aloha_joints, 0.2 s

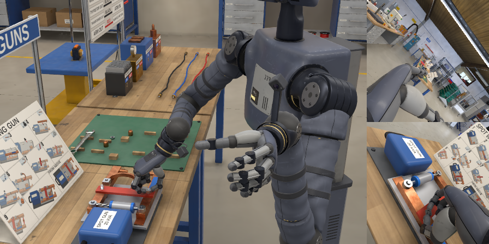R joints 23 40 -58 126 7 -85 66, 424 -131 55, 0 1 -100, 100 -1 0, 5, tips 18 32 106, 18 60 109, 7 45 63, -10 43 56, -22 42 51. L joints 20 21 31 141 -6 -74 94, 462 488 501, 100 7 4, 8 -99 -11, 96, tips 15 12 123, 21 -106 124, 4 -106 125, -13 -107 122, -28 -104 102. Torso joints 775. Base. Camera 737 1124 872, -30 -86 -41, -95 33 -1
[0.355, 0.368, 0.533, 2.454, -0.105, -1.296, 1.640, 1.00, 0.015, 0.012, 0.123, 0.021, -0.106, 0.124, 0.004, -0.106, 0.125, -0.013, -0.107, 0.122, -0.028, -0.104, 0.102, 0.409, 0.695, -1.017, 2.193, 0.126, -1.478, 1.152, 0.05, 0.018, 0.032, 0.106, 0.018, 0.060, 0.109, 0.007, 0.045, 0.063, -0.010, 0.043, 0.056, -0.022, 0.042, 0.051, 0.775, 0.000, 0.000, 0.000]

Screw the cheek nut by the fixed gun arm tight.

[0.356, 0.367, 0.532, 2.455, -0.106, -1.296, 1.640, 1.00, 0.015, 0.012, 0.123, 0.021, -0.106, 0.124, 0.004, -0.106, 0.125, -0.013, -0.107, 0.122, -0.028, -0.104, 0.102, 0.376, 0.571, -0.996, 2.165, -0.006, -1.705, 1.322, 0.00, 0.018, 0.037, 0.103, 0.020, 0.050, 0.104, 0.007, 0.044, 0.063, -0.010, 0.043, 0.056, -0.021, 0.041, 0.052, 0.775, 0.000, 0.000, 0.000]
